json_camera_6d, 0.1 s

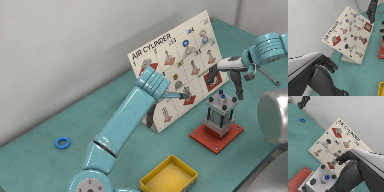R 257 -24 1240, 0 75 66, -71 -46 53, 96, tips 15 -12 123, 23 106 124, 6 104 125. L 4 51 1117, 0 75 66, 27 64 -72, 63, tips 15 -8 125, 21 -86 126, 4 -86 126. Base. Camera 1005, 0 -75 -66
{"right": {"position": [0.257, -0.024, 1.240], "rotation": [-0.702, 0.467, -0.537, -0.712, -0.462, 0.529], "gripper": 0.096, "thumb": [0.015, -0.012, 0.123], "index": [0.023, 0.106, 0.124], "middle": [0.006, 0.104, 0.125]}, "left": {"position": [0.004, 0.051, 1.117], "rotation": [0.963, -0.175, 0.203, 0.268, 0.637, -0.723], "gripper": 0.063, "thumb": [0.015, -0.008, 0.125], "index": [0.021, -0.086, 0.126], "middle": [0.004, -0.086, 0.126]}, "base": [0.000, 0.000, 0.000]}

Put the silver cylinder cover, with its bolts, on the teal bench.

{"right": {"position": [0.257, -0.021, 1.243], "rotation": [-0.703, 0.467, -0.537, -0.712, -0.462, 0.529], "gripper": 0.096, "thumb": [0.016, -0.008, 0.124], "index": [0.023, 0.101, 0.125], "middle": [0.006, 0.099, 0.125]}, "left": {"position": [0.004, 0.051, 1.117], "rotation": [0.963, -0.175, 0.203, 0.268, 0.637, -0.723], "gripper": 0.064, "thumb": [0.015, -0.007, 0.125], "index": [0.021, -0.086, 0.126], "middle": [0.004, -0.085, 0.125]}, "base": [0.000, 0.000, 0.000]}
